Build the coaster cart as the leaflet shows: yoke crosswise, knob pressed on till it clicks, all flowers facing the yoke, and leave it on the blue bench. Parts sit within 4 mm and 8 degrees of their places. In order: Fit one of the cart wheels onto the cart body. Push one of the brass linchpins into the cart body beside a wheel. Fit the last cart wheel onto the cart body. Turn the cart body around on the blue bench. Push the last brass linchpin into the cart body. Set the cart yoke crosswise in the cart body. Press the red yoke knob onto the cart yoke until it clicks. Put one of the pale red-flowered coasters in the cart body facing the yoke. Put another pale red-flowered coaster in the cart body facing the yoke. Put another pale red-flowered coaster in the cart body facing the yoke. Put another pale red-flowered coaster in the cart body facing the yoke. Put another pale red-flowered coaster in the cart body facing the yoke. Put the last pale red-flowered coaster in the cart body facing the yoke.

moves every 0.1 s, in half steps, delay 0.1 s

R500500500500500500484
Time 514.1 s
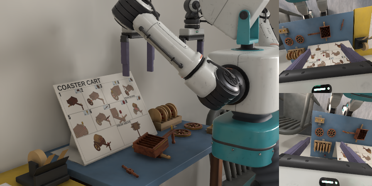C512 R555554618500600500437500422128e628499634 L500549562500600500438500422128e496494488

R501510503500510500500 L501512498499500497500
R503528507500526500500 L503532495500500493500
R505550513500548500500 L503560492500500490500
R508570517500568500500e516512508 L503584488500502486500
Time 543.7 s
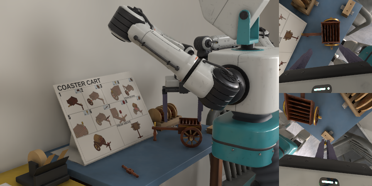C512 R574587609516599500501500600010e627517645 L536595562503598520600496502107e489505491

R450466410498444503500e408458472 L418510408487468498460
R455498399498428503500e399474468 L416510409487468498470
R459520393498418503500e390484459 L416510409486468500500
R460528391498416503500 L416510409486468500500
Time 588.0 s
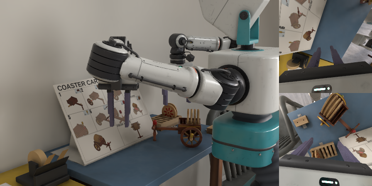C512 R539591622500600499402500478104e610531647 L484589531500600500599500486040e482524456

R479514599502594501500
R479516599502594501500
R479516592502588501500
R486522568503564499500
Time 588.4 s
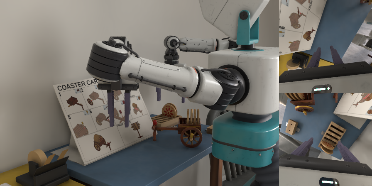C512 R535594643500600499412500547104e610533647 L484589531500600500599500486040e482524456

R490526539502536501500
R494516515502516501500
R499506504
hold
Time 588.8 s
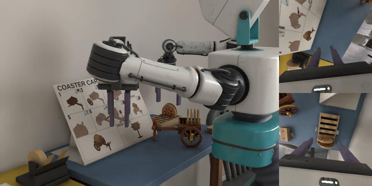C512 R534598649500600500422500562104e609535647 L484589531500600500599500486040e482524456

hold
R498514499e500498500
R499532497
R499544497
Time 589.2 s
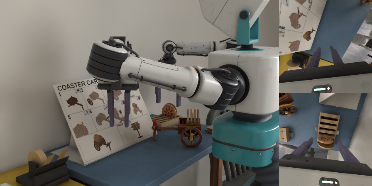C512 R534601649500600500421500562104e609535647 L484589531500600500599500486040e482524456

R501548498
R501540498
R500528500500500500463
R500514500
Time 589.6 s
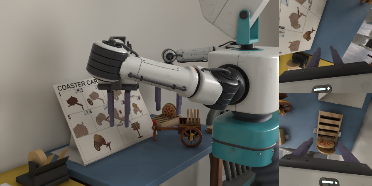C512 R534610648500600500421500562104e609539647 L484589531500600500599500486040e482524456

R500504500
hold
hold
hold
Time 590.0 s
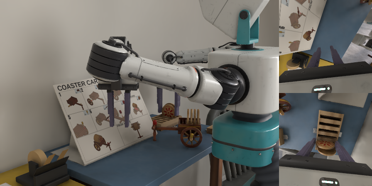C512 R534611648500600500421500562080e609540647 L484589531500600500599500486040e482524456

R500496500
R500476500
R499452497500502500500
R502430479500510500500
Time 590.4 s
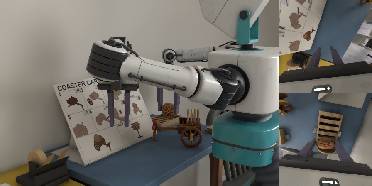C512 R534605648500600500422500562080e609537647 L484589531500600500599500486040e482524456

R505422457500520500500
R508432428500536500500
R510448403499550502500
R512456392499556502500e497464491
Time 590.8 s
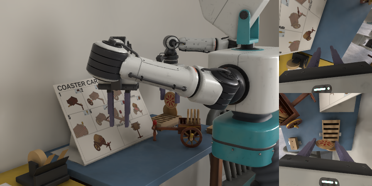C512 R535591633499600501441499581080e610530646 L484589531500600500599500486040e482524456

R514460391497558501500e487460487
R512460390497558501500
R510462389497558501500
R511472387497556501500
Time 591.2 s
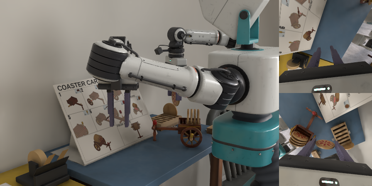C512 R538582609498600501481499598080e606522643 L484589531500600500599500486040e482524456

R512488390497552501500
R513522405498540499500
R513550424498524499500
R516550455497512501500
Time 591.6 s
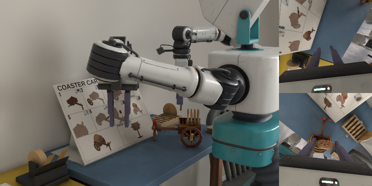C512 R541585588499600501511499599080e597518638 L484589531500600500599500486040e482524456

R518536481
R513518495e507504504
Re504496501
R500500500
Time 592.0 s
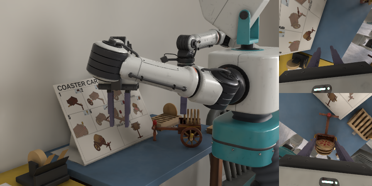C512 R544590585498600500513500599080e598519639 L484589531500600500599500486040e482524456

hold
hold
R497506501
R497514501499500497500
R498516499
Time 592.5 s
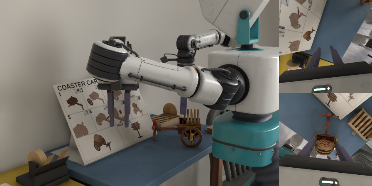C512 R544591585498600500513500599080e597520639 L484589531500600500599500486040e482524456

R500518500
R500522500
R500524500
R500522500
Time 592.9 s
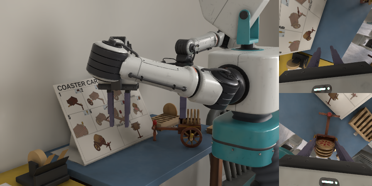C512 R544596585499600500513500599080e596522639 L484589531500600500599500486040e482524456

R500520500
R500512500
hold
hold
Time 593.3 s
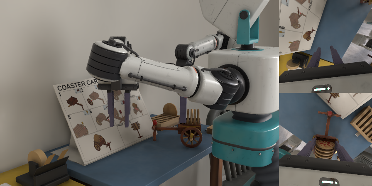C512 R544599585499600500513500599080e596523639 L484589531500600500599500486040e482524456

R500500500500500500524
hold
hold
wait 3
R500496500
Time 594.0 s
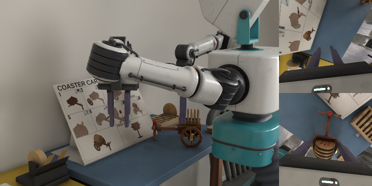C512 R544599585499600500513500599104e596523639 L484589531500600500599500486040e482524456

R500478500
R502454501
R499434504
R498424513500496500500
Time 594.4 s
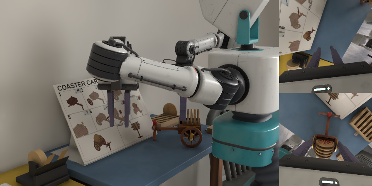C512 R544592585499600500513500599104e597519639 L484589531500600500599500486040e482524456

R497428539500484500500
R494444569501472498500
R492480591501462498500e538512519
R491512603500458500500
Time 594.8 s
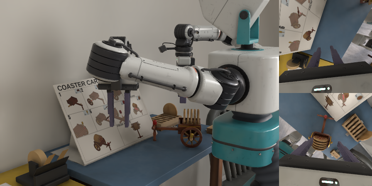C512 R542578596499600500497500600104e605518641 L484589531500600500599500486040e482524456

R491528610500456500500
R491534610503456499500
R492534608503456499500
R490532607502454501500
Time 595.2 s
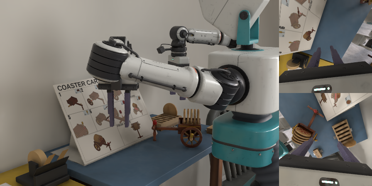C512 R540584621500600500465500594104e612527646 L484589531500600500599500486040e482524456

R489532609502454501500
R489532609502456501500
R489532606502458501500
R490532597503460499500e490512500
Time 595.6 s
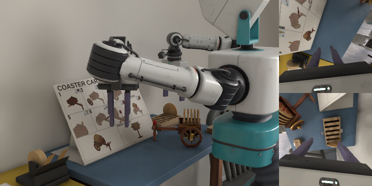C512 R538591645500600499436500576104e613533648 L484589531500600500599500486040e482524456

R493532568503470499500
R496530538502484501500
R496520517502492501500
hold
